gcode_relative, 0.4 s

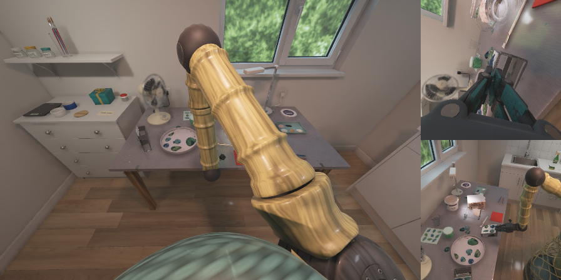R 684 -271 853, 88 -32 -36, -33 13 -93, 4. Base. Head -24 42. Camera 127 -35 1489, 68 -30 -67, -41 -91 0

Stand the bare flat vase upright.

G91 G1 X17.9 Y-7.4 Z31.2 A5.9 B14.9 C0.9 S0.1
